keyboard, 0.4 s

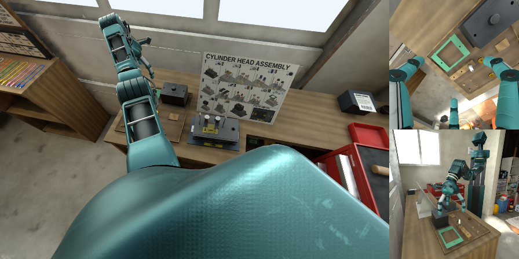R -271 488 588, 0 100 0, 11 0 -99, 130, tips 0 -73 153, 63 36 153, -64 37 153. Base. Head -39 61. Camera 1544, 0 88 48, 100 0 0

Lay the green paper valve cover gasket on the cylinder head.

> f41
